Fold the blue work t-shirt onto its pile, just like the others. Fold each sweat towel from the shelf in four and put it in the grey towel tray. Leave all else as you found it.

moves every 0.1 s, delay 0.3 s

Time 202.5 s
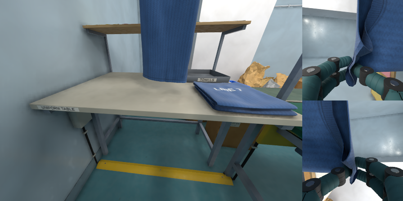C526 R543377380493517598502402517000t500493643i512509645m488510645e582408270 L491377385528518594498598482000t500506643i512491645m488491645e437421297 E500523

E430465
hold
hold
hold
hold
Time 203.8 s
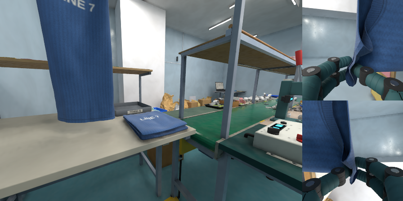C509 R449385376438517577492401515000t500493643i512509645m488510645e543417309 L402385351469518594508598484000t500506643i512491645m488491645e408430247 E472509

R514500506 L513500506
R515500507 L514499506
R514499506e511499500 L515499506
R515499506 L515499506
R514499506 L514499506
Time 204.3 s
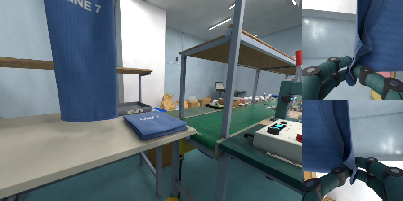C509 R456385380438517577492401515000t500493643i512509645m488510645e548418310 L409385354469518593508598484000t500506643i512491645m488491645e413428250 E471509

R515499507 L514499506501500500500
R514499506 L515500507
R515500506 L514500506
R515500506 L514499506
R515500506 L514499506
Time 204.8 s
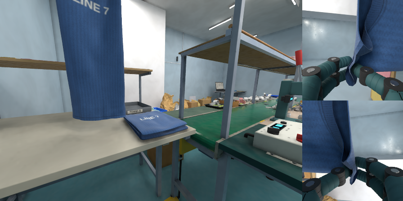C509 R463384383438517577492402515000t500493643i512509645m488510645e554418311 L416384358469517594508598485000t500506643i512491645m488491645e418427253 E471509

R514499506 L514500506
R514499507 L514500506
R515499507501501500500 L514499506
R515499506 L515499506
R515499506 L515499506
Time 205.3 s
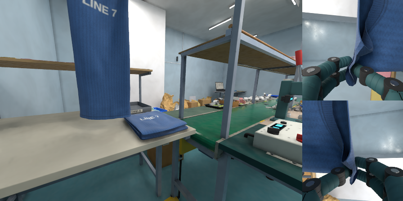C509 R471384387438517577492402515000t500493643i512509645m488510645e559420312 L424384361469517594508598485000t500506643i512491645m488491645e425426255 E471509

R513500506 L512499506
R511500505 L511500505
R509499504 L508500503
R507499502 L506499502
R503500501e502497499 L503499501
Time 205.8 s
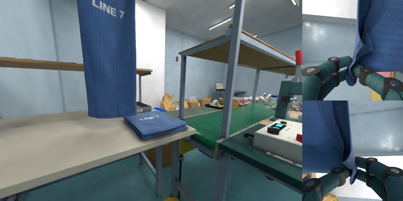C509 R478384389439517577492401515000t500493643i512509645m488510645e563421312 L431384364469517594508598485000t500506643i512491645m488491645e433424257 E471509

hold
hold
hold
hold
hold
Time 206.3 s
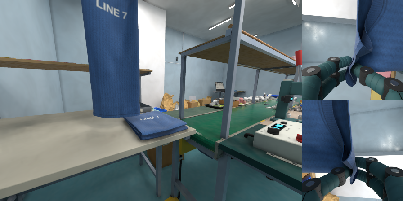C509 R480384390439517577492401515000t500493643i512509645m488510645e564421312 L433384365469517594508598485000t500506643i512491645m488491645e435424257 E471509

hold
hold
hold
hold
hold
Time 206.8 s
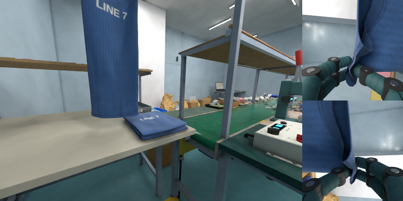C509 R480384391439517577492401515000t500493643i512509645m488510645e564421312 L433384365469517594508599485000t500506643i512491645m488491645e435424257 E471509

hold
hold
hold
hold
hold
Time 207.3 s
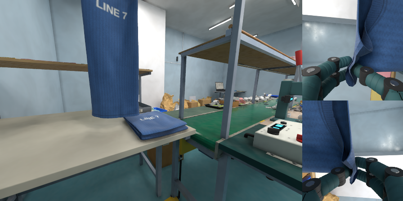C509 R480384390439517577492401515000t500493643i512509645m488510645e564421312 L433384365469517594508599485000t500506643i512491645m488491645e435424257 E471509

hold
hold
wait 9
Re498505504
Re495510508
R500500500500500499500e491513510
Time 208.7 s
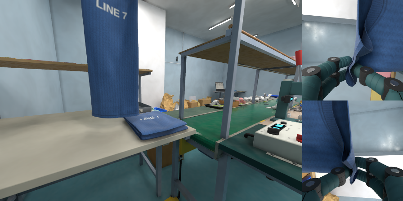C509 R480384391439517577492401515000t500493643i512509645m488510645e564421312 L433384365469517594508598485000t500506643i512491645m488491645e435424257 E472509

Re491514509
Re491512508
R500500500e490512508
Re489513508
Re486512508
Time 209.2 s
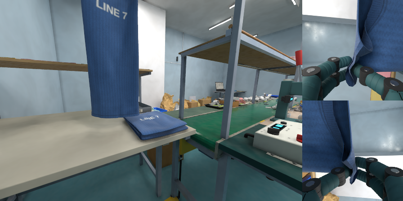C509 R480384390439517577491402515000t500493643i512509645m488510645e560428317 L433384365469517594508598485000t500506643i512491645m488491645e435424257 E472509

Re486512507
Re486511506
Re485511505
R500501500e483511505
Re483512504
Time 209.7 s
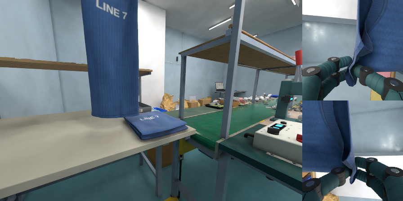C509 R480384390439517577491402515000t500493643i512509645m488510645e553434320 L433384365469517594508598485000t500506643i512491645m488491645e435423257 E471509

Re481508503
Re482508502
Re481507501
Re482506499 Le500499499
R500499500
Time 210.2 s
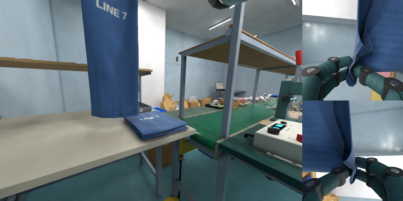C509 R480383390438517577492401515000t500493643i512509645m488510645e544439322 L433384365469517594508599485000t500506643i512491645m488491645e435423257 E471509

hold
Lt500491496
hold
hold
hold
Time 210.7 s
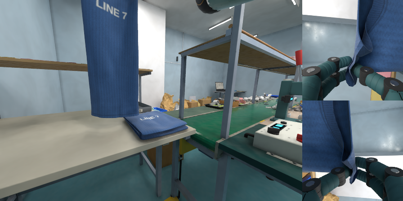C509 R480384390439517577492401515000t500493643i512509645m488510645e539441322 L433384365469517594508599485000t500506643i512491645m488491645e435423256 E472509

B501500500
B508499496
B521497490
B536494484
B548492479
B555491475
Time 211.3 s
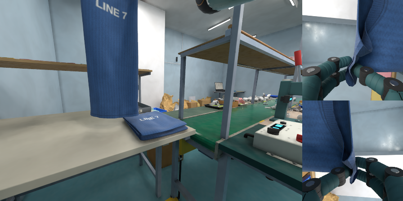C508 R481382392440516578492401514000t500493643i512509645m488510645e539441325 L434383367470516594508599485000t500506643i512491645m488491645e434423260 E471509

B557490474
R501499498500500500500 B555490475
R501499498 B548492478
B537494483
B523496489
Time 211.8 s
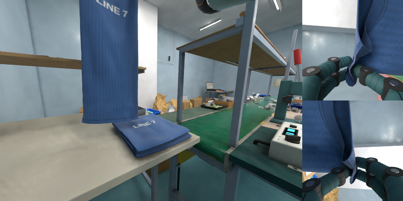C508 R480388396441517579492401515000t500493643i512509645m488510645e538445326 L433388372471517594508598485000t500506643i512491645m488491645e433427263 E472509

hold
hold
hold
hold
hold
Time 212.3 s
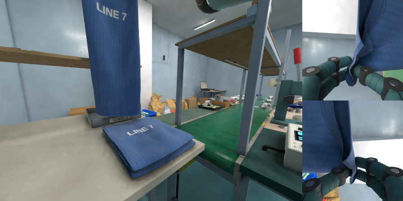C508 R481382389438517577491401515000t500493643i512509645m488510645e540440322 L434382364468517593508599485000t500506643i512491645m488491645e437422256 E471509

hold
hold
R501498498
hold
hold
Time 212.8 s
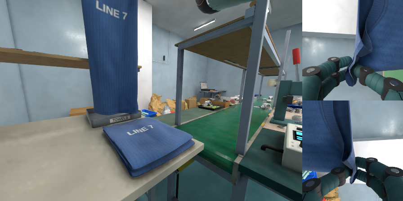C509 R479382389439517578492402515000t500493643i512509645m488510645e539440320 L433383364470517594508598485000t500506643i512491645m488491645e434422255 E472509

hold
hold
hold
hold
hold
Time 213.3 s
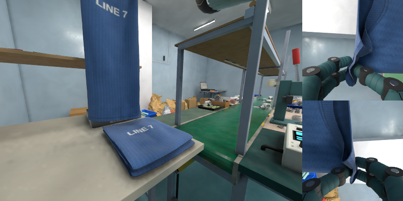C509 R480382389439517578492401515000t500493643i512509645m488510645e538440321 L433383364470517594508599485000t500506643i512491645m488491645e434422256 E472509

hold
hold
hold
hold
hold
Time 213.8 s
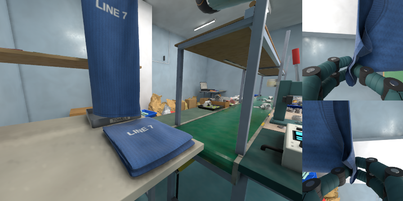C509 R479382389439517578492401515000t500493643i512509645m488510645e538440321 L433383365470517594508598485000t500506643i512491645m488491645e434422256 E472509

hold
hold
hold
hold
hold
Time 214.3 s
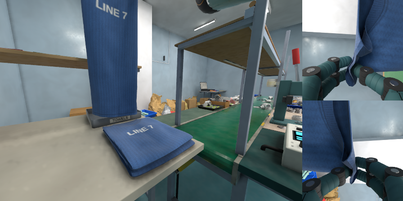C509 R479382390439517578492401515000t500493643i512509645m488510645e538440321 L433383365470517594508599485000t500506643i512491645m488491645e434422256 E472509

hold
hold
hold
hold
hold
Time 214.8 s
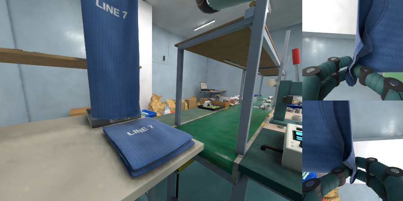C509 R479382389439517578492401515000t500493643i512509645m488510645e538440321 L433383365470517594508599485000t500506643i512491645m488491645e434422256 E472509

hold
hold
hold
hold
hold
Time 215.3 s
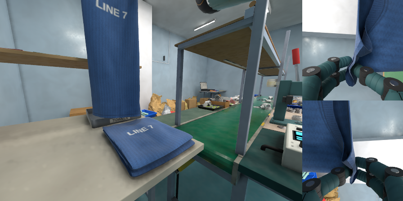C509 R479382389439517578492401515000t500493643i512509645m488510645e538440321 L433383365470517594508599485000t500506643i512491645m488491645e434422256 E472509

hold
hold
hold
hold
hold
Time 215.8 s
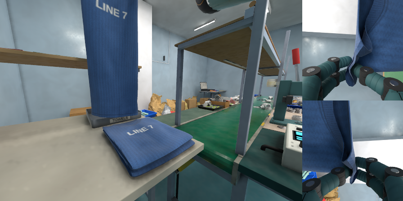C509 R479382390439517578492401515000t500493643i512509645m488510645e538440321 L433383365470517594508599485000t500506643i512491645m488491645e434422256 E472509

hold
hold
hold
hold
hold
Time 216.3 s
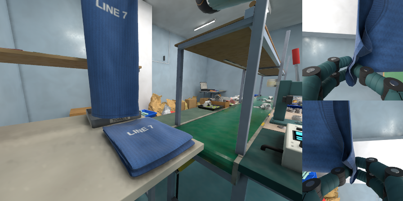C509 R479382389439517578492401515000t500493643i512509645m488510645e538440321 L433383365470517594508599485000t500506643i512491645m488491645e434422256 E472509

hold
hold
hold
hold
R501500502 L502500501
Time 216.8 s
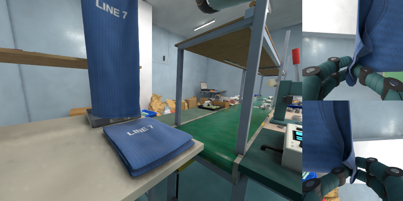C509 R479382389439517578492401515000t500493643i512509645m488510645e538440321 L433383365470517594508599485000t500506643i512491645m488491645e434422256 E472509

R502500504501501500500 L503500502501500500500
R504501507 L505500504
R504501509502502501500 L506501505501500501500
R505501510502502501500 L508501506502500501500
R505502510502502500500 L507501506502500501500
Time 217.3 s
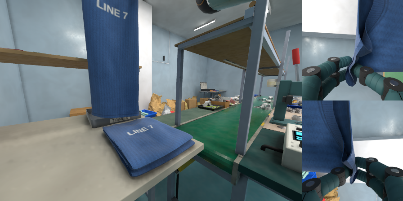C509 R480383391440517578492401514000t500493643i512509645m488510645e539440321 L434383366470516594508599486000t500506643i512491645m488491645e435422256 E471509

R505502510 L507501506502500501500
R505502510502502501500 L507501505
R505501510 L507501506502500500500
R505501510502502501500 L508501506502500500500
R505500509 L508501506502500501500
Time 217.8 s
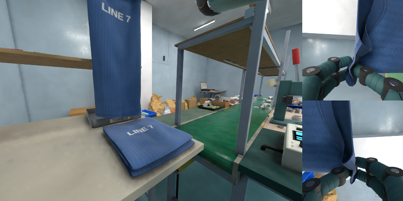C509 R483383397443513581493401511000t500493643i512509645m488510645e540441322 L438383369470513594507599489000t500506643i512491645m488491645e439422257 E472509

R505502510502502500500 L507500505
R504501510 L507501505501500501500
R504501509502501500500 L507501505502500501500
R503501507502501501500 L505501505
R503501506 L503501504
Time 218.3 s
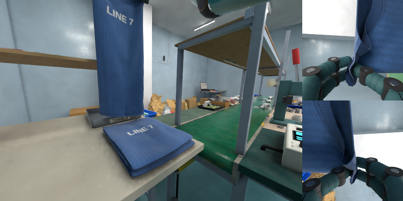C509 R485384403445510583494401508000t500493643i512509645m488510645e541442322 L442384372469510595505600492000t500506643i512491645m488491645e445423258 E471509

R502500503500501500500
hold
hold
hold
L500500500
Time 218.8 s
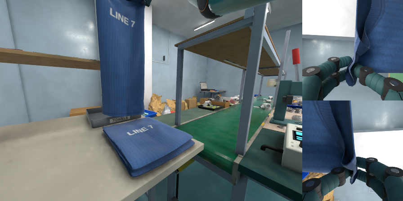C509 R487384405446509584495400507000t500493643i512509645m488510645e541442322 L443384373469509595505600493000t500506643i512491645m488491645e448423258 E471509

R500500500
hold
hold
hold
hold
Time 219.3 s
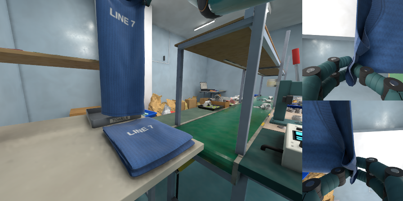C509 R486384405446509584495400507000t500493643i512509645m488510645e541442322 L443384373469509595505600493000t500506643i512491645m488491645e448423258 E471509

hold
hold
hold
hold
hold
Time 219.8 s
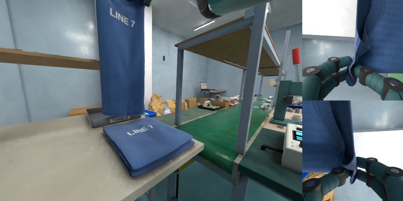C509 R486384405446509584495400507000t500493643i512509645m488510645e541442322 L443384373469509595505600493000t500506643i512491645m488491645e448423258 E471509

hold
hold
hold
hold
hold
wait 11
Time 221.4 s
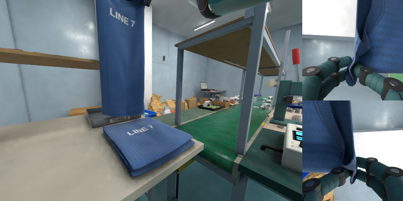C509 R486384405446509584495400507000t500493643i512509645m488510645e541442322 L443384373469509595505600493000t500506643i512491645m488491645e448423258 E472509

R501502499 L501501499
R502503498 L502503498
R502505497 L502505497
R503506496 L502506496
R504507495 L502507495500500499500
R504507495499500500500 L504508495
R505508494 L505508494
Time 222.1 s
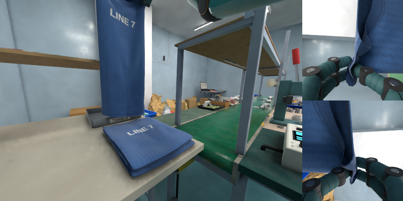C509 R487386404446509584495400507000t500493643i512509645m488510645e542445323 L444386373469509595505600493000t500506643i512491645m488491645e442425259 E471509

R505509493 L505510493
R505510493 L505511492499500499500
R505510492499500499500 L505511492
R506510492 L506509492
R507509491499500499500 L507510492499500500500
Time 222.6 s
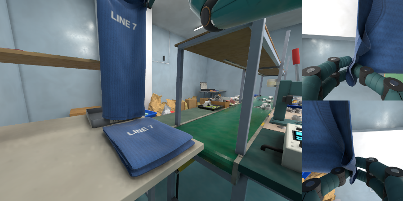C509 R490391400446509584495400508000t500493643i512509645m488510645e546452325 L447391369470509595506599492000t500506643i512491645m488491645e434429260 E471509

R507509491 L507510491
R506509491 L506509491499500499500e492501499
R506510491499500499500 L506509492
R507509491 L506509491499500499500
R507509492499500499500 L506510491
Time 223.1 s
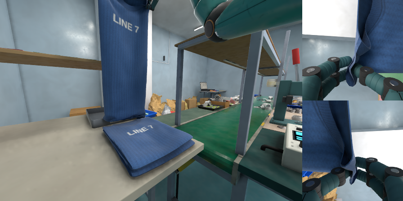C509 R493396396446511584494401509000t500493643i512509645m488510645e550458327 L450396365470510595507599491000t500506643i512491645m488491645e429432260 E471509

R506510492 L507509491499500499500
R506510491499499500500 L506510492
R506510492 L506510492
R506510492499500499500 L506510492499500500500
R506510492 L506510492
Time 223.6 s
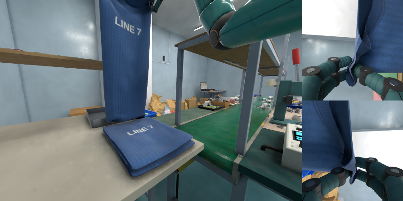C509 R497402390446513583492401511000t500493643i512509645m488510645e555463327 L454402359470513594509599489000t500506643i512491645m488491645e425434260 E472509

R506510492 L505511492
R505511492 L505511492
R505511492499500500500 L506511493
R505510492 L506511493499500499500
R506510492 L506511492
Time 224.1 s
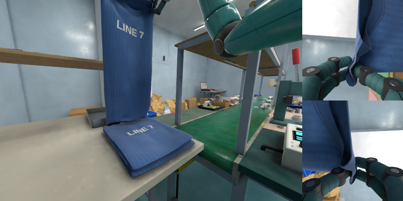C509 R500408386446514583492401512000t500493643i512509645m488510645e559469328 L457408355470513594509599489000t500506643i512491645m488491645e422437261 E471509

R506511493 L506510492e496502499
R506512493499500499500 L506511492e496502499
R505511493 L506511493
R505510492 L505511493
R505512493 L505512493499499500500
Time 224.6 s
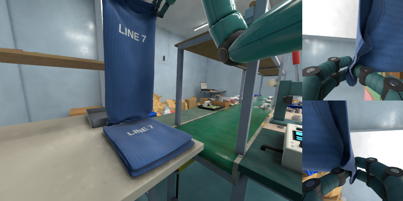C509 R503414382446516583491401513000t500493643i512509645m488510645e563474327 L460414351470514594509599488000t500506643i512491645m488491645e421439261 E471509

R505511493 L505511493
R505510493 L505510493499500499500
R504509494499500499500 L504510494
R503508495 L503509495
R503508496 L503507496
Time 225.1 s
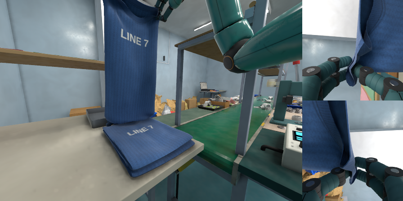C509 R506420378446516583491401513000t500493643i512509645m488510645e567480326 L463419347469515594510599487000t500506643i512491645m488491645e420442261 E472509

R503507496 L504506496
R503505497 L503505497
R502504498 L502505498
hold
hold
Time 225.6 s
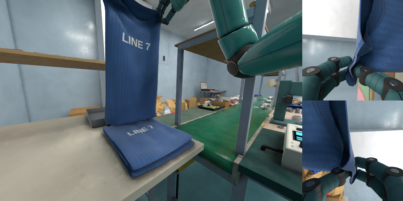C509 R507424376446517583490401514000t500493643i512509645m488510645e569483325 L465424345470516594510599487000t500506643i512491645m488491645e419444262 E472509

R500500500
hold
hold
L500500499
hold
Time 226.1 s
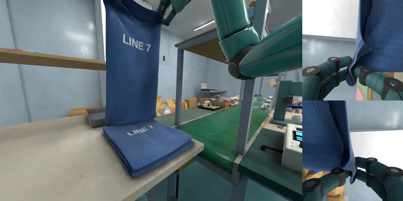C509 R508425375446517583490401514000t500493643i512509645m488510645e569483325 L465425344470516594510599487000t500506643i512491645m488491645e419444262 E472509

hold
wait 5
Re489504502
Re476509503 Le500497499
Re470510502
Re471508500
